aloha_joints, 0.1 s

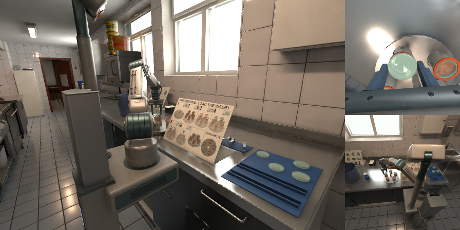R joints -62 45 -21 73 16 65 -10, 452 478 117, -1 -1 -100, 77 -64 0, 57. Torso joints 563. Base. Camera -233 -610 429, 59 76 -25, 79 -62 -3
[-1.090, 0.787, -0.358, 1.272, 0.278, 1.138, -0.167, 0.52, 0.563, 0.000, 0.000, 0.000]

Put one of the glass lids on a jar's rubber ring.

[-1.089, 0.795, -0.354, 1.281, 0.280, 1.119, -0.168, 0.45, 0.563, 0.000, 0.000, 0.000]
